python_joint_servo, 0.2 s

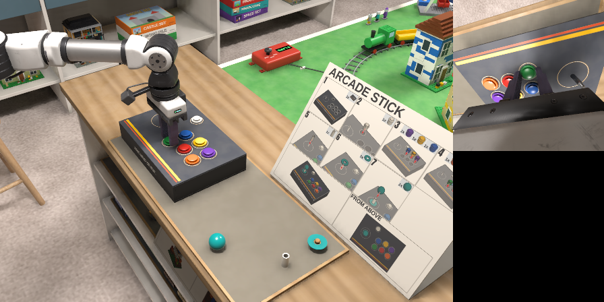R joints -55 93 89 103 87 90 141, 744 36 82, 0 0 -100, 14 99 0, 30. Torso joints 581. Camera 252 -716 773, 51 57 -64, 74 -67 0
arm.servo_j([-0.968, 1.622, 1.553, 1.790, 1.517, 1.575, 2.459])
arm.gripper.move(0.030)
torso.move(0.581)

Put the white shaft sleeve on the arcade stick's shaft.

arm.servo_j([-0.968, 1.639, 1.533, 1.791, 1.496, 1.590, 2.457])
